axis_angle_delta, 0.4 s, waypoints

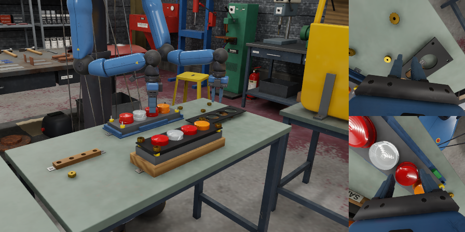R 352 -91 72, 0 0 -100, -68 73 0, 67. L 518 232 65, 0 0 -100, 94 34 0, 26. Base. Camera 1170 -1112 525, -52 77 -35, 82 57 3

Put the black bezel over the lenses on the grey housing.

right position: 3.9 3.6 4.4; rotation: -0.01 0.00 1.00 9.7; gripper: 8.6
left position: 3.2 3.3 0.1; rotation: 0.00 0.01 -1.00 10.5; gripper: 6.8
base: 0.0 0.0 0.0
